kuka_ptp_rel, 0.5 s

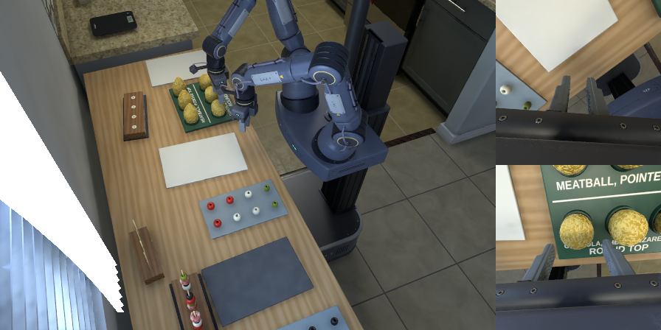R joints 12 16 16 116 -31 53 23, 385 -237 115, 0 0 -100, -1 -100 0, 66. L joints -32 30 8 107 -22 59 7, 362 0 151, 0 -1 -100, -73 -69 0, 22. Torso joints 535. Base. Camera 721 954 1191, -23 -58 -78, -93 37 0

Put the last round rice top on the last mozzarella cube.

R: PTP_REL {A1 2.48, A2 -14.09, A3 -0.14, A4 3.65, A5 6.91, A6 7.23, A7 -9.46}
L: PTP_REL {A1 0.09, A2 0.13, A3 -0.02, A4 -0.16, A5 0.01, A6 0.04, A7 -0.13}
